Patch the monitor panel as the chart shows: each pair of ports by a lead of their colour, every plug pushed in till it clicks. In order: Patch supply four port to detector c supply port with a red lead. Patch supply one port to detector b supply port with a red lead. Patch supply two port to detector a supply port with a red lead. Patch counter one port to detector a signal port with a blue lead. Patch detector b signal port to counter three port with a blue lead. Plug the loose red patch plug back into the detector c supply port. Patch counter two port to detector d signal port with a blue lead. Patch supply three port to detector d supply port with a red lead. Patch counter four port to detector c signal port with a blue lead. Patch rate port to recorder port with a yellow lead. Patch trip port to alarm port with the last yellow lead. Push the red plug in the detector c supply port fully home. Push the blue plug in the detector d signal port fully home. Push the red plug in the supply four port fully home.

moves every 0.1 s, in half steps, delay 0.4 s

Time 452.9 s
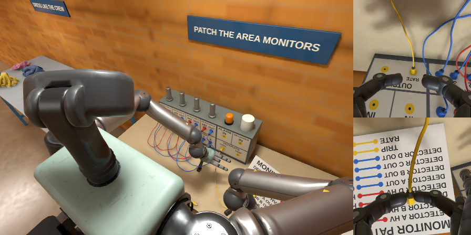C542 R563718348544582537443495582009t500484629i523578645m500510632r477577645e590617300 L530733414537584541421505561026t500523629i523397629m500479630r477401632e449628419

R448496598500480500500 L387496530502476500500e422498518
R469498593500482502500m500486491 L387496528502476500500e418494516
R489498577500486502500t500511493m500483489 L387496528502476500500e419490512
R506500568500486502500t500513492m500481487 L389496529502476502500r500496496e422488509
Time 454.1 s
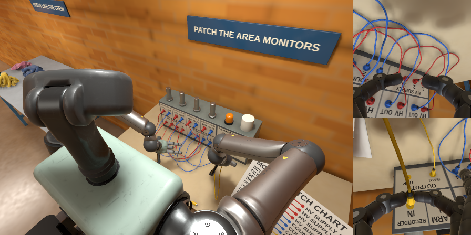C542 R546719399529583547419495559008t500484629i523578645m500510632r477577645e576616327 L464732434515583554402506518026t500523629i523397629m500479630r477402633e396624427

R528524532 L440498515502488500500r500496496e450498470
R518516519 L465498508502494500500
R507506505t500516489i500499500m500476482
Rt500513491i500497501m500481487r500498501
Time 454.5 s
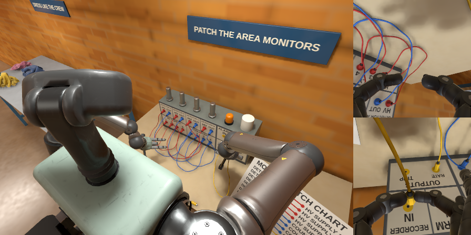C542 R557724412525584549415495552008t500484629i523578645m500510632r477577645e575618327 L436731442504582557400506499026t500523629i523397629m500479630r477402633e373621420

Rt500509494i500496501m500486492r500497502 L501498496r500496496
R501498496i500499500m500487492r500498501
Ri500501500r500501500
hold
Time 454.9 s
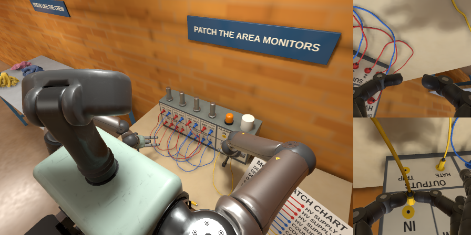C542 R561728418525584549415495552008t500484629i523578645m500510632r477577645e573620329 L427731444501582557400506493026t500523629i523397629m500479630r477402633e365621415

Lr500496496
L502498498
R501498496
hold
